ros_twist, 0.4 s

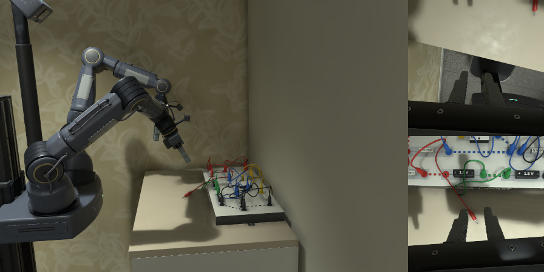R 513 126 970, 47 6 -88, 11 -99 -1, 25. L 388 278 1032, -20 -3 -98, 17 -99 0, 25. Base. Camera 461 -1405 1371, 8 98 -20, 100 -9 -3

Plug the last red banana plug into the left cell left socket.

right_twist: {linear: {x: -0.096, y: -0.206, z: 0.047}, angular: {x: -0.02, y: 0.19, z: -0.05}}
right_gripper: {position: 0.025}
left_twist: {linear: {x: 0.124, y: -0.123, z: -0.118}, angular: {x: -0.10, y: 0.43, z: 0.35}}
left_gripper: {position: 0.025}
cmd_vel: {linear: {x: 0.000, y: 0.000}, angular: {z: 0.000}}
